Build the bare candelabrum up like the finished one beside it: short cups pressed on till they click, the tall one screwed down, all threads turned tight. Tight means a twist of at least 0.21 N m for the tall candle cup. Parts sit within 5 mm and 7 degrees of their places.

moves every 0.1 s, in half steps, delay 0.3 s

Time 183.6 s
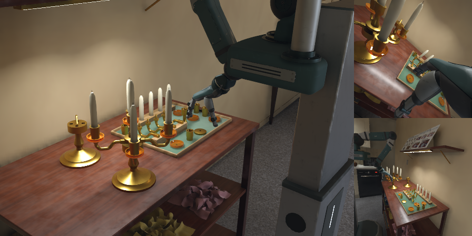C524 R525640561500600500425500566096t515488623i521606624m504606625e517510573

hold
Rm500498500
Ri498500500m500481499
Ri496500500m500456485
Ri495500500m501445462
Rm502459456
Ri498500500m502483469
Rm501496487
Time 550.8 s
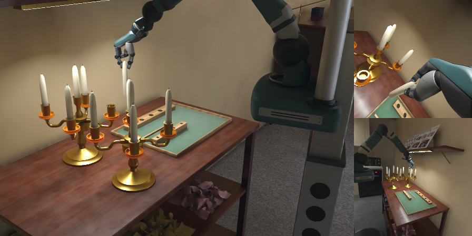C524 R451602603500600500406500535006t515531624i516559625m507545563e549504571

R474506424498486500500
R484522452498492500500
R494518479
R498508492
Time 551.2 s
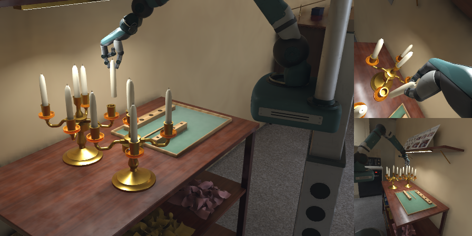C524 R443597581500600500402500521006t515531624i516559625m507545563e549503563

hold
hold
hold
R500504500
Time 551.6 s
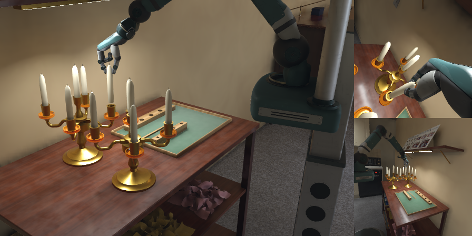C524 R441600577500600500402500519006t515531624i516559625m507545563e546505562

R500508500
R500512500
R500512500498502500500
R500510500
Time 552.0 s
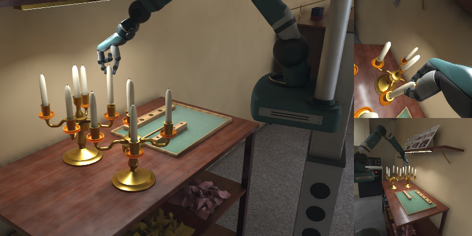C524 R441601577500600499402500519006t515531624i516559625m507545563e546505562

R500510502
R500512502
R500512500498502498500
R500512500
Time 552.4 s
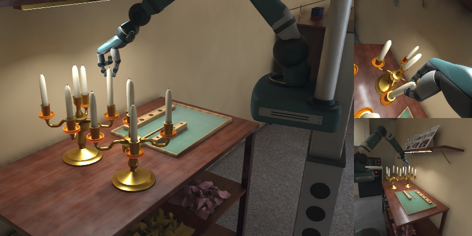C524 R441604577500600499402500520006t515531624i516559625m507545563e545506562

R500510500500500500500
R500510500
R500510500
R500512500
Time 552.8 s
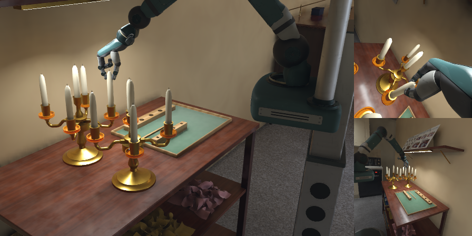C524 R441606577500600498402501521006t515531624i516559625m507545563e544506562

R500512500
R500510500
R500506500
hold
